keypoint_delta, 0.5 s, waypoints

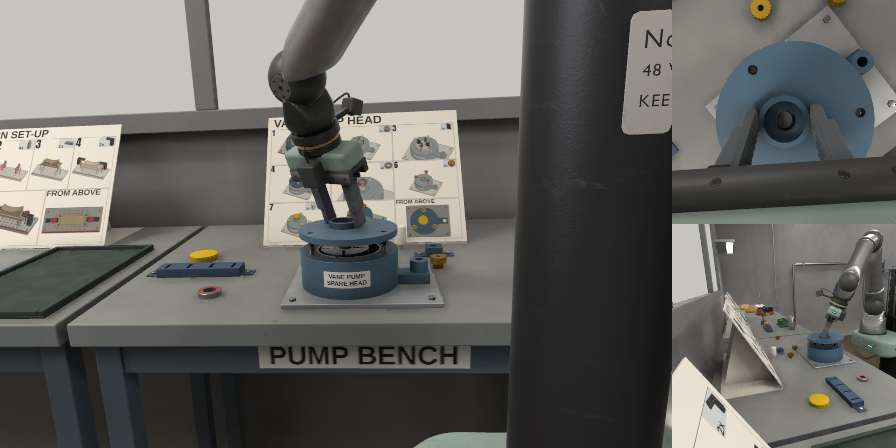R 5 158 739, 24 92 31, 79 0 -62, 47. Camera 272, -1 22 97, 100 4 0

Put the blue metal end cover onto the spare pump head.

R500523500508499494493499506
